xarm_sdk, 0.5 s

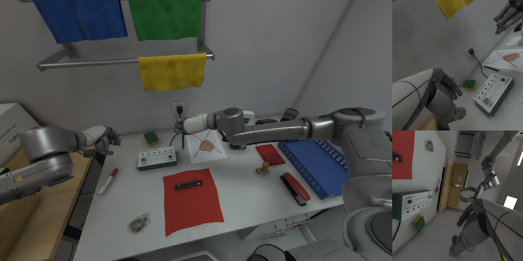R 623 -52 997, 84 33 -43, -34 94 4, 12, tips 16 31 123, 18 71 124, 7 47 80, -11 43 71. L 573 238 962, 17 -6 -98, -93 33 -18, 26, tips 15 -29 134, 25 -72 135, 7 -72 135, -11 -72 131. Base. Head -11 43. Camera 137 -16 1411, 72 -15 -68, -20 -98 0
right.set_servo_cartesian([622.9, -52.3, 996.5, 174.4, 64.4, -164.9])
right.set_gripper_position(100)
right.move_thumb(16.4, 30.7, 122.7)
right.move_index(17.9, 71.2, 124.0)
right.move_middle(7.1, 47.1, 79.8)
right.move_ring(-10.7, 43.3, 70.9)
left.set_servo_cartesian([572.9, 238.0, 962.4, -169.8, 0.0, -109.6])
left.set_gripper_position(217)
left.move_thumb(15.1, -29.3, 134.1)
left.move_index(25.0, -71.9, 135.2)
left.move_middle(6.8, -72.1, 135.1)
left.move_ring(-11.2, -72.2, 131.3)
base.move(0.0, 0.0, 0.0)
head.move(-11.5, 42.9)

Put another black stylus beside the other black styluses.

right.set_servo_cartesian([613.7, -112.9, 936.3, 167.7, 21.2, -211.5])
right.set_gripper_position(99)
right.move_thumb(16.5, 30.7, 122.6)
right.move_middle(7.1, 47.1, 79.1)
right.move_ring(-10.8, 43.4, 70.4)
left.set_servo_cartesian([572.9, 238.2, 962.4, -169.8, 0.0, -109.6])
left.move_thumb(15.3, -28.7, 134.5)
left.move_index(25.2, -72.3, 135.3)
left.move_ring(-11.2, -72.5, 131.0)
base.move(-0.1, 0.0, 0.0)
